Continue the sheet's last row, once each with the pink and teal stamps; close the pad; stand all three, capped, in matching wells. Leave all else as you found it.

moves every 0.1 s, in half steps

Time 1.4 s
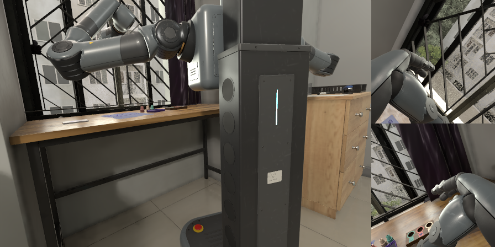C509 R538466522411545509500481598096t517487622i529606624m506607625r482607621e660474461 L413431493492534594600500508096t517513622i529394624m506393625r482393621e419470385

hold
R500496500 L500496500
R500484500e500484500 L500484500e500484500
R500468500e500468500 L500468500e500468500
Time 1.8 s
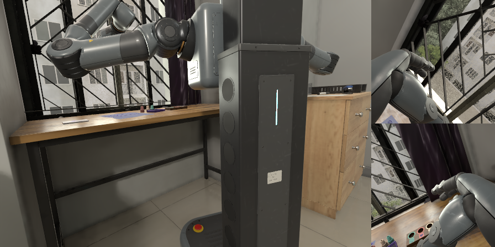C509 R538463522411545509500481598096t517487622i529606624m506607625r482607621e660472461 L413428493492534594600500508096t517513622i529394624m506393625r482393621e419469385

R500456500e500458500 L500456500e500458500
R500448498e500454502 L500448500e498450502
R500446500e500452502 L500446500e498448502
R500452500e500452502 L500452500e498454500
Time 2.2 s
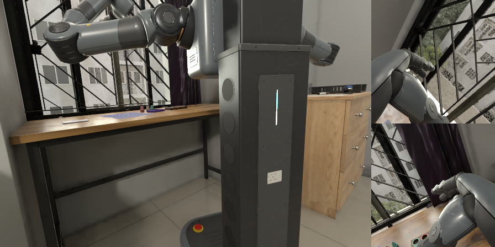C509 R538452522411545509500481598096t517487622i529606624m506607625r482607621e660462462 L413417493492534594600500508096t517513622i529394624m506393625r482393621e419458385

R500458500e500458500 L500458500e500460500
R500460500e500460498 L500460500e500460500
R500458500e500458498 L502458500e500458498
R500456500e500456500 L502456500e500456498
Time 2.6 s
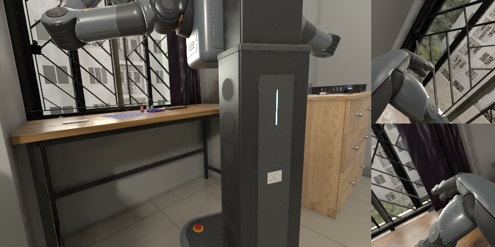C509 R538443522411545509500481598096t517487622i529606624m506607625r482607621e660453462 L413407493492534594600500508096t517513622i529394624m506393625r482393621e419449385

R500462500e500458498 L500460498e502460498
R500474500e502464494 L500474498e504470496
R500488500 L500488500
hold
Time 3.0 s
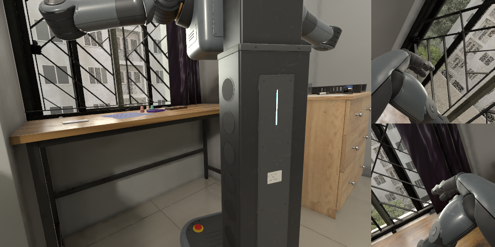C509 R538438522411545509500481598096t517487622i529606623m506607625r482607621e660445461 L413403492492534594600500508096t517513622i529394624m506393625r482393621e419442384

hold
hold
hold
hold
B498500509
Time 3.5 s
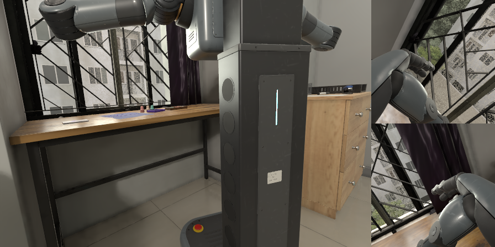C509 R538438522411545509500481598096t517487622i529606624m506607625r482607621e660446461 L413403493492534594600500508096t517513622i529394624m506393625r482393621e419442385

B494500525
L498500496 B489500544
B486499557
R498496494 L497498490 B485499563
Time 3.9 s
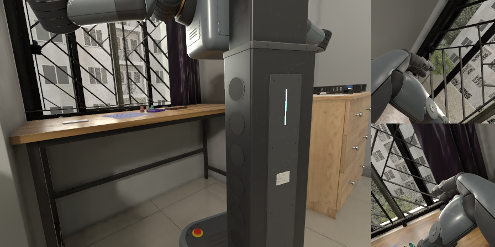C509 R529438518411545501492481598096t517487622i529606623m506607625r482607621e654446470 L406403478484534593599500517096t517513622i529394624m506393625r482393621e424443367

R498498496 B485499560
B487499551
B491500537
R502500504 L502500504 B495500519
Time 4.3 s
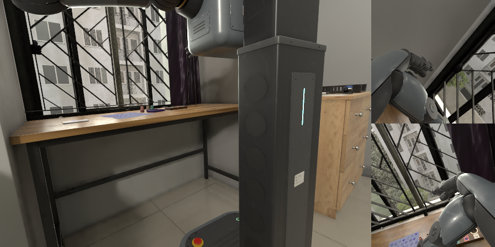C509 R510438506412545485474481595096t517487622i529606623m506607625r482607621e644446481 L398402444467534588594500535096t517513622i529394623m506393625r482393621e433443342

L500500506
R502502504 L501500508
hold
hold
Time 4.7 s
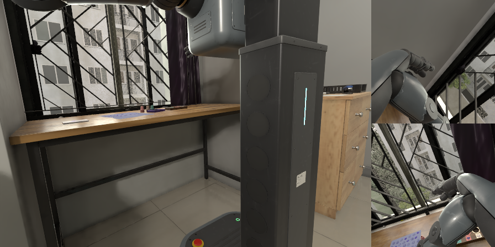C509 R510438506412545484473481594096t517487622i529606623m506607625r482607621e644446481 L398403444467534588593500536096t517513622i529394623m506393625r482393621e434442341

hold
hold
hold
hold
hold
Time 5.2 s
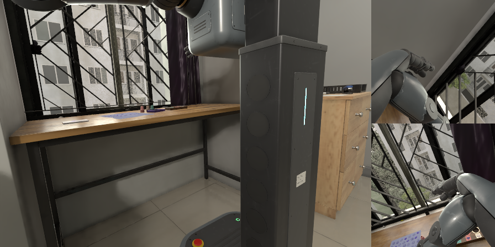C509 R510438506412545484473481594096t517487622i529606623m506607625r482607621e644446481 L398403444467534588594500535096t517513622i529394623m506393625r482393621e434442341

Lr501511502
Lr504542495
Lr505563468
Lr504552450
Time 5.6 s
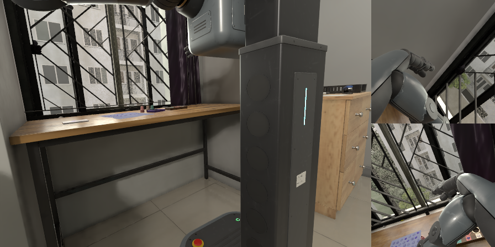C509 R510438506412545484473481594096t517487622i529606623m506607625r482607621e644446481 L398403443467534588593500536096t517513622i529394623m506393625r487448604e434442341

Lr501525456
hold
Lr500501493
Lr500500495
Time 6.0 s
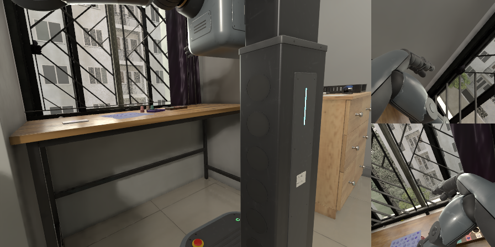C509 R510438506412545484473481594096t517487622i529606623m506607625r482607621e644446481 L398403443467534588593500536096t517513622i529394623m506393625r487461571e434442341

Rm500498500 Lr500499496
Rm500481499r501490501
Rm500456486r504458495
Ri500499500m500444464r505437468
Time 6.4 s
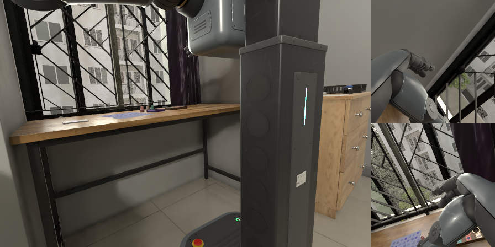C509 R510438506412545484473481594086t517487622i529606624m506574618r485579620e644446481 L398403443467534588593500536096t517513622i529394623m506393625r487460567e434442341

Rm500458457r504448448
Rm500481468r501476453
Rm500495486r500496476
Rm500498493r500500492
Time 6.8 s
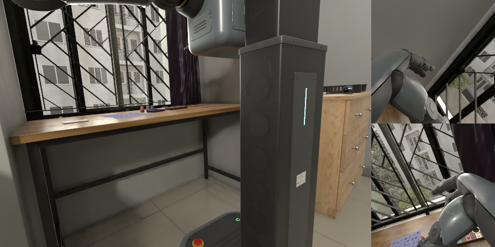C509 R510438506412545484473481594071t517487622i529605624m506544579r487540569e644446481 L398403443467534588593500536096t517513622i529394623m506393625r487460567e434442341

Ri500499501m500500495 L500500502
R500504496490500503500t500506502i499489502m500500497 L493500513510504497500t500494502i499506501m500506500
R497508488474500508500t500511502i498483502 L480500531526508494500t500489502i499511501m500512500
R495512480457498511500t500512501i499486500 L470502554543514489500t500488502i499511501m500512500
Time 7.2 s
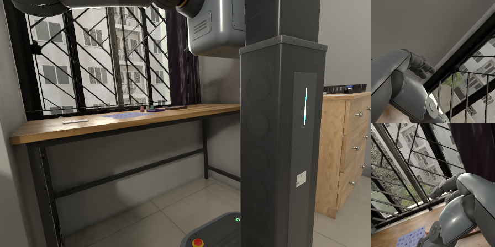C509 R509439504410539478473492596056t517495624i528592626m506544575r487540567e644447481 L395402449472523593595492531087t517505624i528403625m506401625r487460567e433444343

R490514473441496516500t500512500i499491499 L467504574559522484500t500488500i499512500m500512500
R488510467429494521500t500510500i499491500 L472504586569528479500t500490500i499512500m500512500
R485502463421490523500t500512500i499489500 L482506589575532477500t500491499i499511500m500512500
R486490465422488525500t500512500i500495500 L494510585576534473500t500489500i499511500m500512500e521596579
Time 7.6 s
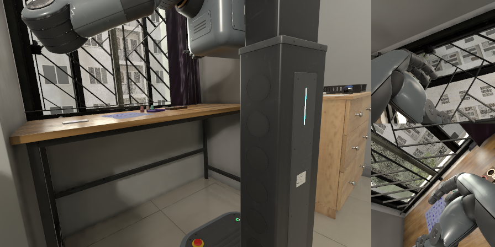C509 R506439495409507460465539585037t517509624i527580625m506544575r487540567e641455479 L390401467492476597595468499060t517493624i527417625m506416625r487460567e434459354

R488480469424488527500i500496500 L505512576576536469500t500489500i499511500m500512500e532594584
R488468475424488531500i499493499m500500499r500500499 L513516567574538465500t500489500i499511500m500511500
R491458483426488533500t501520497i498475494m500500497r500500497 L520520561570538461500t500491500i499505500m500505500
R494454494426490533500t500501500i500500501m500500499r500501500 L524532557561536458500t500501500m500501500
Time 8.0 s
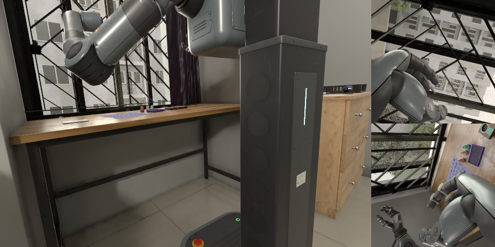C509 R505431491415468459449567554022t517518623i526570624m506544574r487540566e635468475 L393402479503434575580456459038t517481624i526428625m506427625r487460567e441476370

R496452504426490535500i501507501m500500501r500500501 L526544556553536452500t501488498i499509498m500508498r500500498
R499454514426490535500 L530562558540538447500t500499500i500502500m500502500r500500499
R502458524426490533500 L536582564528542444500t500493499i500504499m500503499
R502464532428490531500 L545584565522544444500t499502501i500496501m500497501r500500501e444432478
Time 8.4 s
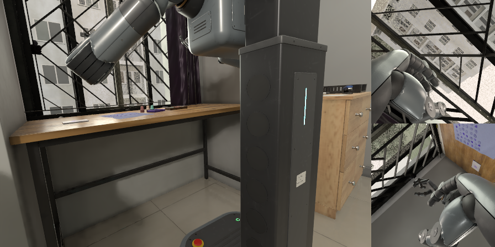C509 R505419496433427487426568503028t517516624i526576625m506544575r487540567e626480470 L401417494487414550538449423028t517476623i525432624m506431624r487460566e440475372

R503470538428490529500 L552570563522546446500e448434498
R503478544426488527500 L555538548537544449500e468460524
R503486548426488527500 L550504529555536450500
R502496552428486525500 L539492511561530450500
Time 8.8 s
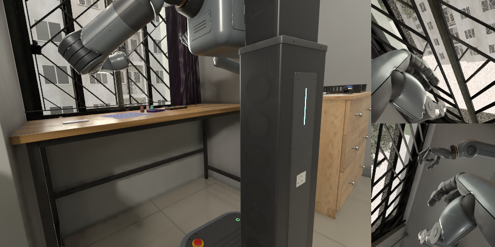C509 R506414507448419526417542464028t517516624i526577625m506544575r487540567e617487465 L411423501465410527495473404033t517478624i526429625m506429625r487460567e433468377

R500504552429484523500 L524500500559528448500
R496512552429484521500 L514514499553526448500
R492518553427484521500 L510528505542524447500
R489526551429484519500 L507540512536524445500
